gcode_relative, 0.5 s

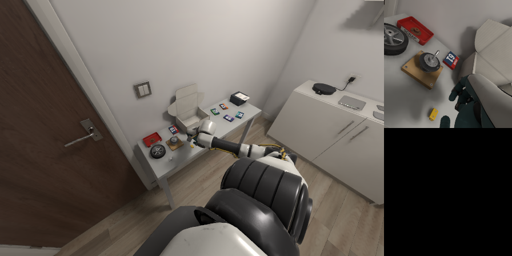R 392 -461 60, 0 0 -100, 98 -19 0, 17, tips 17 25 107, 17 70 108, 6 43 74, -10 40 66, -21 39 60. Base. Head -48 45. Camera 49 -67 708, 47 -53 -71, -75 -67 1

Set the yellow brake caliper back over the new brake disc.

G91 G1 X-0.1 Y0.4 Z-0.4 A0.0 B0.0 C0.0 S69.6
M100 (thumb) -0.1 -35.1 16.1
M100 (index) -1.4 34.1 13.3
